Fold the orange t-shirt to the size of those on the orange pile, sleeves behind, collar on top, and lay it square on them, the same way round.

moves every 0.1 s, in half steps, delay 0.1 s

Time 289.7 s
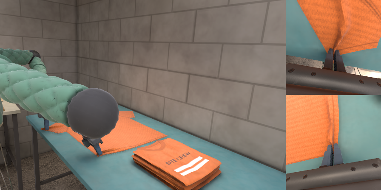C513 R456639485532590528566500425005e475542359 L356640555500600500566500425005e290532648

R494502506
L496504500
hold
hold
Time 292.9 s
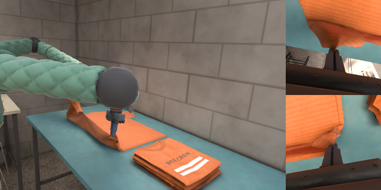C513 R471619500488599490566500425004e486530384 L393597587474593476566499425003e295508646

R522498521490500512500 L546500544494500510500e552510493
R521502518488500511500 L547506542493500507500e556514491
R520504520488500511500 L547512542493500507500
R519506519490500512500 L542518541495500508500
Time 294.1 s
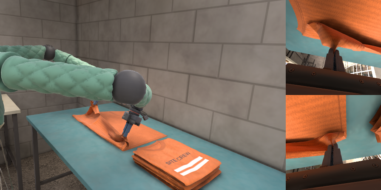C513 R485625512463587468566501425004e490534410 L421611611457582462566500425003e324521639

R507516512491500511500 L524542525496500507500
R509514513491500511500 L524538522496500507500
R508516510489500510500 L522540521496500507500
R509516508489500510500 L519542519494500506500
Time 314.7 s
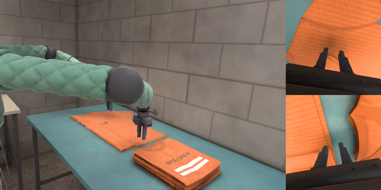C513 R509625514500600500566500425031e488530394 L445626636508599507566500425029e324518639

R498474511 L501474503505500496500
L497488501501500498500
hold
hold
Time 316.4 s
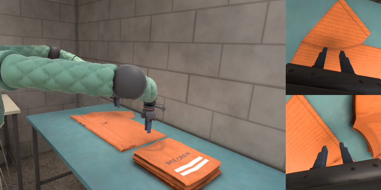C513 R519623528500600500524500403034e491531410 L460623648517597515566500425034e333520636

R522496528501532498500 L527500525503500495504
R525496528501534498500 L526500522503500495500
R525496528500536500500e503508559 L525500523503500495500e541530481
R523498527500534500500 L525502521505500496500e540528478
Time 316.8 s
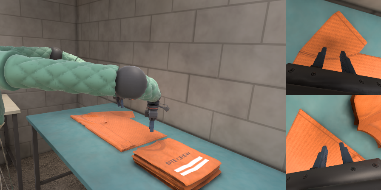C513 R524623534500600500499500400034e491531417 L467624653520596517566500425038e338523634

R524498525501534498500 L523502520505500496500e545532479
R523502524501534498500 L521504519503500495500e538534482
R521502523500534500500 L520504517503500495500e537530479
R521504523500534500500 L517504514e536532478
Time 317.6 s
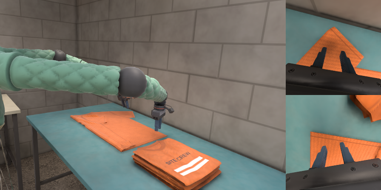C513 R535626545500600500452500413037e491534431 L477628660525595521566500425038e346529629

R520514520500528500500 L517510514502500497503
R520514520501526498500 L520512517
R520518520501526498500 L521516519
R521530523501526498500 L526524519
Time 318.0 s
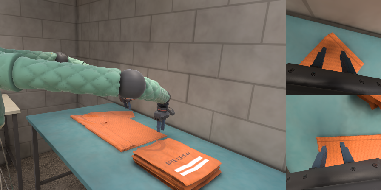C513 R540630548500600500436500423037e490536436 L481631664526594523566500425041e349532627

R521542518500524500500 L524530522
R513530513500516500500 L516524512e554554454
hold
hold
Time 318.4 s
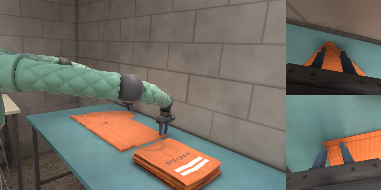C513 R544638553499600500424499435037e489541443 L487637668526594522566500425041e356539622

hold
hold
hold
R499500502
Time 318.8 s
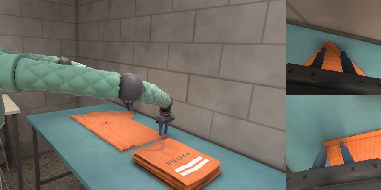C513 R544637552500600500424500435037e489541443 L486636667526594523566500425041e356539622

R499498502
hold
hold
hold
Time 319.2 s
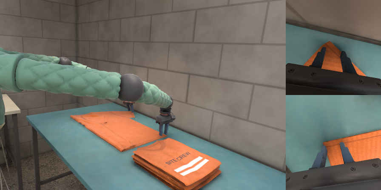C513 R544637553500600500424500435037e489541444 L486637667526594523566500425041e356539622

hold
R497500501 L496498500
R496504500 L496502500
R497506498 L496504500
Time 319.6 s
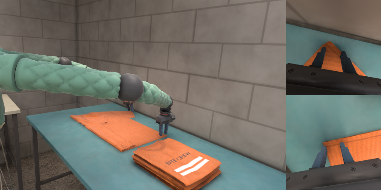C513 R544638553500600500424500434037e489542444 L486637667526594523566500425041e356539622

R497506498 L496504500
R497506498 L496504500
R496504500 L497502501
L500502500
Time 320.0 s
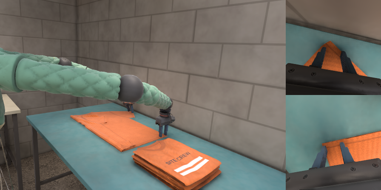C513 R544640552500600500424500435036e489542444 L486639668526594523566500425041e356541621

L500502500
L498504499
R498504499
hold
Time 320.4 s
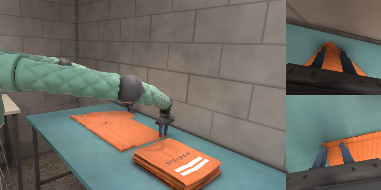C513 R544640552500600500424500434037e488543444 L486639668526594523566500425041e357541621

L497502501
hold
R497502498
R497502498501500498494 L498502499500500500493
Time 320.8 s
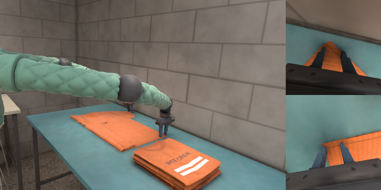C513 R544640552500600500424500435037e488543445 L486639668526594523566500425041e357542621

R495502497
R493502496500500500490 L497502498500500500490
R493502496 L496502500
R493502496500500500496 L496502500500500500495
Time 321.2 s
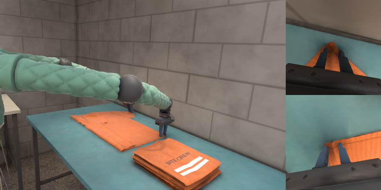C513 R543640552500600500424500434026e489542444 L487639668526594522566500425030e357542621

hold
R493502496500500500495 L497502498500500500494
R493502496
R493502496500500500496 L496502500500500500495
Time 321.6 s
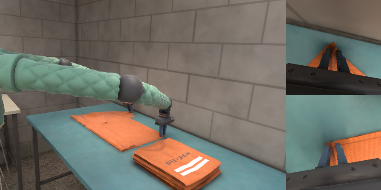C513 R543640551500600500424500434017e489542443 L487639668526594522566500425019e357542621

R493502496
R493502496498500499496 L496502500500500500495
R492502495
R493502496500500500497 L496504500500500500497
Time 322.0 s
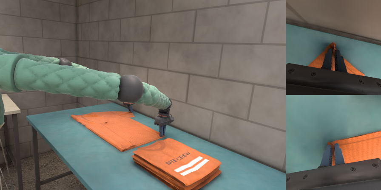C513 R542640551500600499425500434009e489542442 L486639668526594522566500425009e357542621

R493502496
R493502496 L497502498
R493502496
R493502496
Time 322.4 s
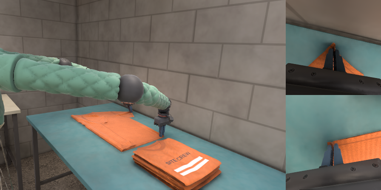C513 R541640550500600500425500434005e489542441 L487639668526594522566500425004e357542621

R495502497500500500490 L496504500
hold
L496502500
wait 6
R495496497502500497500 L490484494503500499500
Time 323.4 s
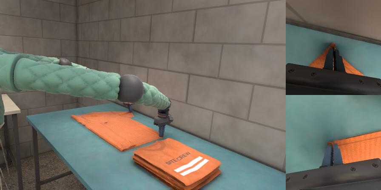C513 R541640550500600500425500434004e489542441 L486639668526594522566500425004e357542621

R493490496503500495500 L481466488504500498500
R491482492505500496500 L476450485502500497495
R490478494505500496500 L474446481502500497500
R491478492504500493500 L474446481502500497500e487474509
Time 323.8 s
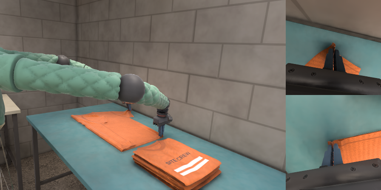C513 R540637549503600503425504434004e490540436 L483631665528593524566500425003e349533627

R492480495504500493500 L475452479502500497500
R492482495506500494500 L474452478502500497500
R492482495506500494500 L471454479504500498500
R490480494506500494500 L469454478504500498500
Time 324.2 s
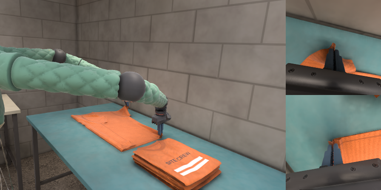C513 R539634548507600507425510435004e490537431 L478621661530592527566500425003e342523631

R488480492504500493500 L466452476503500495500e479476510
R488482490504500493500 L464454475503500495500e480474509
R487482491506500494500 L462452473503500495500e477476509
R485484490507500493500 L459456467502500497500e477482509
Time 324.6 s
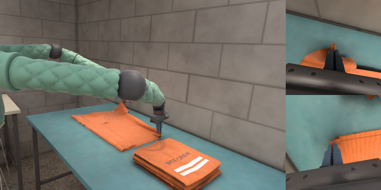C513 R537631546512599510426516435004e491535425 L471612655533590529566500425003e333514635

R486486489507500493500 L455462466503500495500e475480510
R484486488507500493500 L454466464503500495500
R483486489505500492500 L452470464505500496500
R483490486506500490500 L448476459506500494500
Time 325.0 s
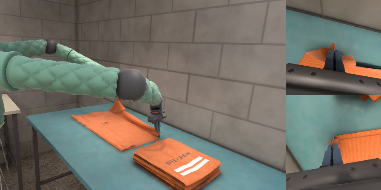C513 R534628543517597515427523436004e491534418 L461605647536587532566500425003e323507638

R483490486508500491500 L448480459504500493500e470492509
R484492485507500493500 L444482457504500493500e471490508
R483492486507500493500 L444484457506500494500e474494507
R481494485508500491500 L444490457506500494500e473502509
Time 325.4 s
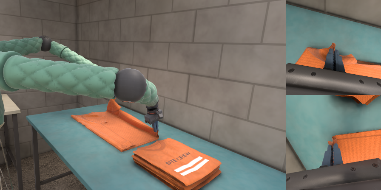C513 R531627541523595520428530437004e491533412 L450601639541584536566500425003e313502641

R481496485508500491500 L446498458504500493500e476508508
R483500486508500491500 L448506462504500493500e481514507
R483502486506500490500 L449516460507500493500e483520508
R483502486509500489500 L451524461507500493500e487528509
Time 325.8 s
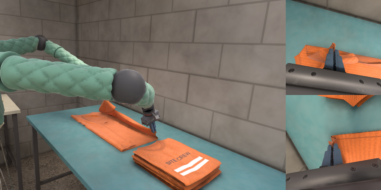C513 R527628537529592525431539439004e490534405 L440602630545580539566500425003e306503643

R483502489508500491500 L454528464507500493500e490532508
R486504489508500491500 L457530467504500493500e494532506
R485506490507500493500 L458534469504500493500
R485506490507500493500 L462536471506500494500
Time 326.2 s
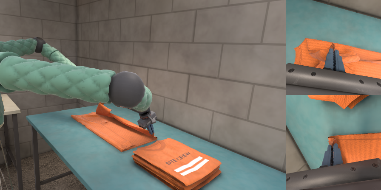C513 R524629535535589531433546442004e489536400 L431609622549576543566500425003e301509645

R487506491505500492500 L464540475505500496500
R489508491504500493500 L467540477503500495500
R488508492506500494500e501508506 L471542479503500495500e508538503
R490510494506500494500 L472542480503500495500e509538501
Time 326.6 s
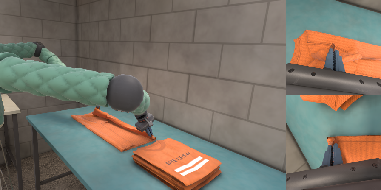C513 R522631533539586534436552444004e488537397 L425618617551573545566500425003e299517646

R492510495504500493500 L476544482503500495500e509542501
R492512495503500495500 L479544484505500496500e509546501
R492510495503500495500e501514510 L481544485505500496500e513544499
R492512495503500495500e500516507 L483546486503500495500e513542499
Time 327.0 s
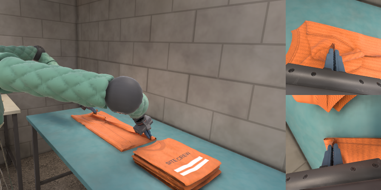C513 R521635532542583537438556445004e488539395 L420628614554570547566501425003e299525647

R493508496505500496500e500516507 L485540490503500495500e512538496
R495506497e501514510 L488526492
Re502510516
hold
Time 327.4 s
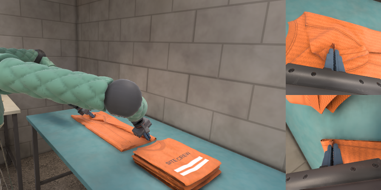C513 R520636532543582538439558446004e488540394 L419634612555568548566500425003e300529647

L497500501
hold
L497498501
hold
L499498502
hold
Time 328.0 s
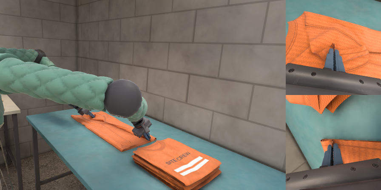C513 R520636532543582538439558446004e488540394 L419634612555568548566500425003e300530647

hold
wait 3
R501492503498500499510 L496496500500500500513
R504490505498500499514 L496496500500500500527
R502490504 L497496498
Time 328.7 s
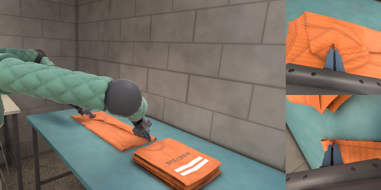C513 R521636532543582538439557446009e488540395 L419634612555568548566500425003e300529647

R499490502 L495496497498500499539
R493490496 L492492495497500501500
R487490491 L490488494498500503504
R479492484499502502500 L488478492495500508500
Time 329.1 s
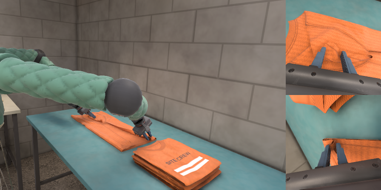C513 R520634531543582538439557446018e488540394 L418633611554569547566500425046e299529647

R472492477496500502500 L488470492490500512500
R467488474494500506500 L494462498484498518500e512448496
R467484474491500511500 L501458503479498522500e516442494
R472478477488500516500 L511460512477500525500e513458494
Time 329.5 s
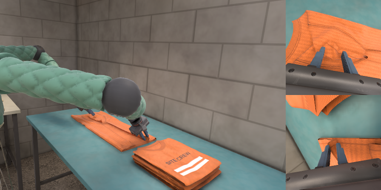C513 R514632526540585534436552444018e487538390 L417626611545580540566500425046e299518646

R477474480483500520500 L520470520474500529500e518480495
R483466489479500522500 L528476527474500529500e528484494
R491462496478500524504 L531484529474500529500e541484491
R501460503479502525500 L531494529475500527500e556490486
